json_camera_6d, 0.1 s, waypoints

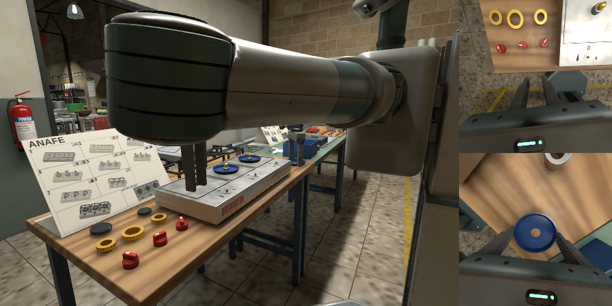R 359 45 1347, 3 97 23, -13 -22 97, 110. L -80 73 595, 3 97 23, 48 -22 85, 33. Base. Camera 375, -3 -97 -23
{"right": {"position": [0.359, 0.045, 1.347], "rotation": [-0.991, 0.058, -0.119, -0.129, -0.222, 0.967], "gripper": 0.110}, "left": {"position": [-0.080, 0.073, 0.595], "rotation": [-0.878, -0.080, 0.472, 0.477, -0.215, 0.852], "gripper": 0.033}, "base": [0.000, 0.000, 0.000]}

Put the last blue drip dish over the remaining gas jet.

{"right": {"position": [0.344, -0.020, 1.317], "rotation": [-0.992, 0.054, -0.117, -0.126, -0.221, 0.967], "gripper": 0.100}, "left": {"position": [-0.080, 0.073, 0.595], "rotation": [-0.878, -0.080, 0.472, 0.477, -0.216, 0.852], "gripper": 0.033}, "base": [0.000, 0.001, 0.001]}
